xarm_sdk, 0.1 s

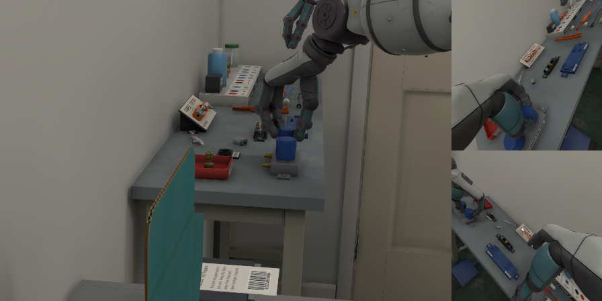R 593 -278 201, 0 0 -100, 100 0 0, 119, tips 21 -14 152, 30 130 154, 6 130 155. L 751 34 68, 0 1 -100, -67 74 1, 28, tips 22 -34 153, 34 -82 154, 9 -82 154. Base. Camera 1140 1418 418, -18 -95 -27, -98 18 3
right.set_servo_cartesian([593.3, -278.4, 200.7, 180.0, 0.0, 90.0])
right.set_gripper_position(850)
right.move_thumb(21.3, -13.6, 151.9)
right.move_index(30.0, 129.6, 153.6)
right.move_middle(5.7, 130.3, 154.5)
left.set_servo_cartesian([751.0, 34.2, 68.4, 179.5, 0.4, -137.9])
left.set_gripper_position(198)
left.move_thumb(21.5, -33.8, 153.0)
left.move_index(34.2, -82.0, 154.4)
left.move_middle(9.1, -81.8, 154.0)
base.move(0.0, 0.0, 0.0)

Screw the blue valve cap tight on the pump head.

right.set_servo_cartesian([593.1, -278.6, 200.8, 180.0, 0.0, 90.0])
right.move_thumb(21.2, -13.5, 151.9)
right.move_index(30.0, 129.5, 153.6)
left.set_servo_cartesian([750.1, 33.4, 68.3, 179.7, 0.0, -153.4])
left.set_gripper_position(92)
left.move_thumb(22.9, -52.1, 147.9)
left.move_index(32.8, -73.0, 152.2)
left.move_middle(8.9, -72.5, 150.9)
